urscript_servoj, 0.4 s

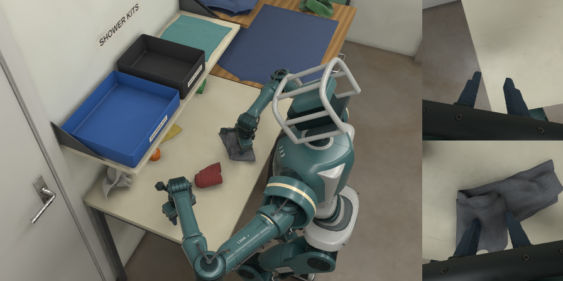R joints 66 44 -83 131 -119 102 46, 343 -166 811, 15 -16 -98, 60 -77 22, 42. L joints 94 70 -95 120 -91 85 -155, 397 289 888, 6 -3 -100, -43 -90 0, 38. Torso joints 321. Base. Camera -55 982 2255, 28 -59 -76, -91 -41 -1
servoj([1.1532, 0.7649, -1.4492, 2.2789, -2.0739, 1.7804, 0.8013]) # right
rq_move(159) # right
servoj([1.6456, 1.2176, -1.6586, 2.0923, -1.5834, 1.4753, -2.7091]) # left
rq_move(166) # left
set_torso([0.321])
set_base([0.000, 0.000, 0.0000])

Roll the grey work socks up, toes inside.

servoj([1.1546, 0.7890, -1.4218, 2.2651, -2.0177, 1.7530, 0.7608]) # right
rq_move(158) # right
